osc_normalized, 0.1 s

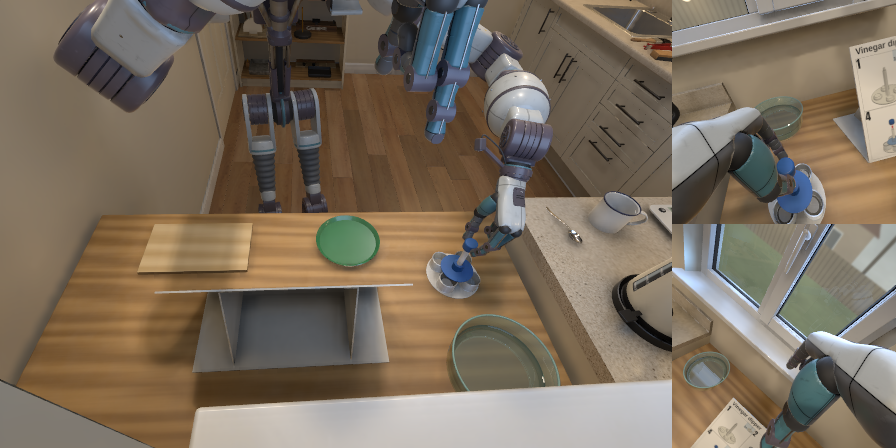R 762 12 590, 0 0 -100, 100 0 0, 78, tips 22 -11 153, 21 121 155, 9 55 93. L 693 319 144, -3 -33 -94, -99 11 0, 14, tips 20 -33 153, 24 -79 155, 9 -56 78. Base. Camera 1060 -165 761, -61 23 -76, 28 96 6

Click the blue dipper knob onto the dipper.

[-0.028, 0.063, -0.099, 0.023, -0.013, -0.029, -0.09, 0.001, 0.020, -0.002, -0.004, -0.015, -0.001, 0.000, 0.000, 0.000, 0.000, 0.000, 0.000, 0.000, 0.000, 0.000, 0.75, 0.000, 0.000, 0.000, -0.001, -0.011, 0.001, 0.000, 0.000, 0.000, 0.000, 0.000, 0.000]
